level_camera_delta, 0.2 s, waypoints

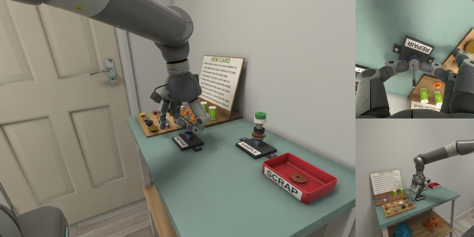R 13 252 527, 9 99 8, -66 0 75, 20, tips 0 -24 158, 30 95 176, 0 20 160, -30 95 177. Base. Camera 300, -3 38 92, 100 8 0

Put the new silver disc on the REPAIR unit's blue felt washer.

R500508500500500500485t500510495i500500500m500485493r500500500 B500500500
